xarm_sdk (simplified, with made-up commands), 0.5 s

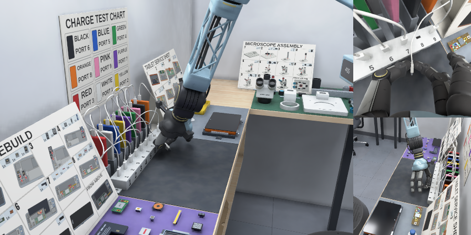R 763 -75 35, 32 -49 -81, -66 -73 18, 3, tips 0 -14 175, 30 95 176, 0 12 177, -30 94 176. Base. Camera 640 1054 574, 7 -93 -36, -100 -8 1
arm.set_servo_cartesian([763.3, -75.2, 35.5, 167.3, -34.0, -35.3])
arm.set_gripper_position(16)
arm.move_thumb(0.0, -14.3, 175.2)
arm.move_index(30.3, 95.2, 175.9)
arm.move_middle(0.0, 12.0, 177.3)
arm.move_ring(-30.3, 94.1, 176.0)
base.move(0.0, 0.0, 0.0)

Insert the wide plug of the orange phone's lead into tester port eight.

arm.set_servo_cartesian([770.0, -40.3, 34.1, 167.2, -33.9, -31.4])
arm.set_gripper_position(3)
arm.move_thumb(0.0, -6.7, 172.3)
arm.move_index(30.3, 94.8, 176.1)
arm.move_middle(0.0, 0.4, 172.2)
arm.move_ring(-30.3, 94.2, 175.9)
